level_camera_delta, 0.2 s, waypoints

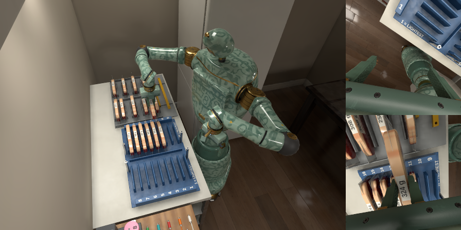R -134 941 989, 0 100 1, 97 0 25, 22. L 184 886 638, 0 100 0, -58 0 82, 110. Base. Camera 1131, 0 72 69, 100 0 0

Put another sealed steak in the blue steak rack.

R534499458499500499495 L500500500500500500500 B500500500
